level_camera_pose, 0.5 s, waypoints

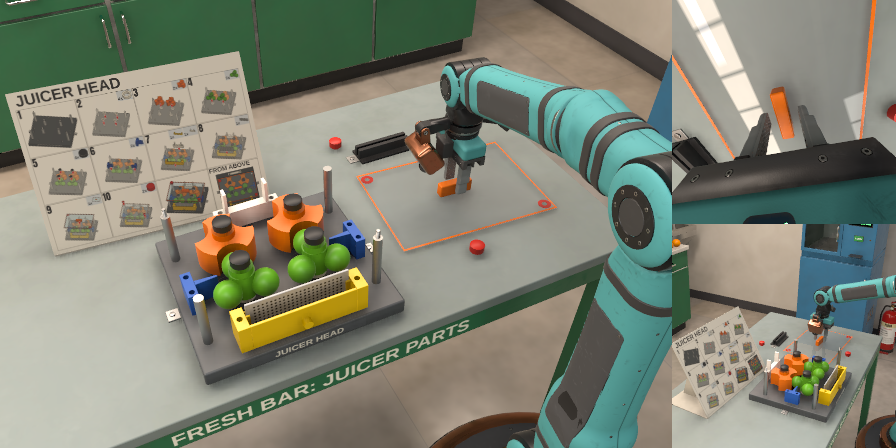R 229 849 1035, 0 100 1, 35 1 -94, 39. Base. Camera 884, -1 68 73, 100 1 0
R557712509500600501535501406039 B500500500

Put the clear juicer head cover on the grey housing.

R557715509500600501535501406005
